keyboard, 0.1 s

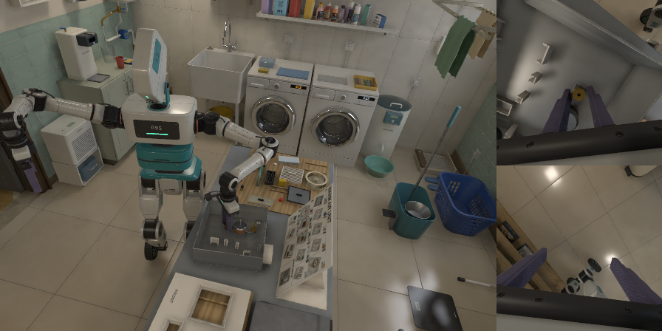R -780 835 915, 0 100 0, -58 0 82, 128. L -25 1069 936, 0 100 1, -48 0 88, 33. Base. Camera 1105, 4 61 79, 100 -7 0

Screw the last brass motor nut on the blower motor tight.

L> q12
